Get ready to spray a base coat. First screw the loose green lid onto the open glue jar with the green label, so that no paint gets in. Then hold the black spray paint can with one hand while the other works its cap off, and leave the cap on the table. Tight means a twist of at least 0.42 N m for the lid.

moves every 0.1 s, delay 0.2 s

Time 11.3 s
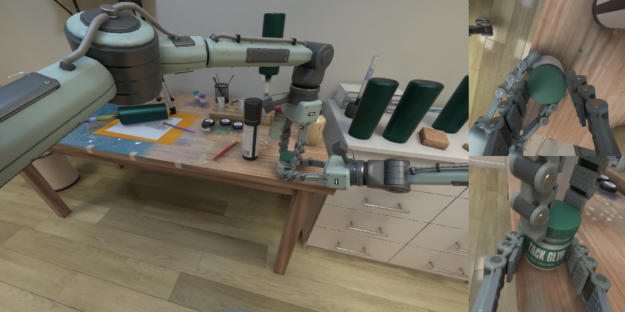C537 R540591354421534551554500584049e633521270 L540578355500600500476500597047e468512310

L501503500500553501500e500505501
L501503500500553501500
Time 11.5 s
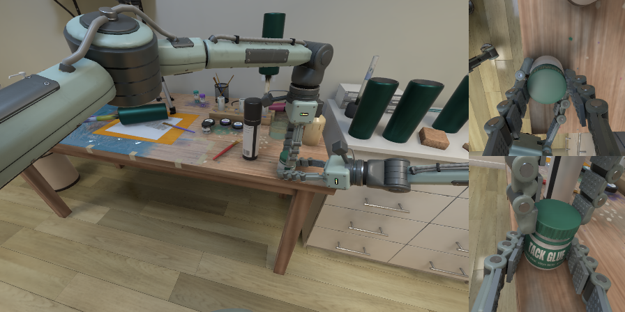C537 R540591354421534551554500584049e633521270 L540578355500600500516500599047e467512311

L501503500499553500500
L501503500499553500500e500504501
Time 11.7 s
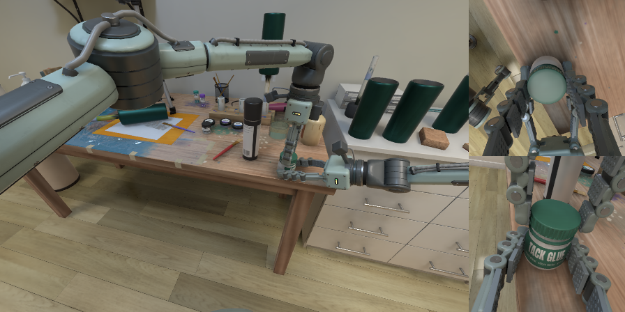C537 R540591354421534551554500584049e633521270 L540578355500600500553500585047e467513311

L501502500500554500500
L501502499500554500500
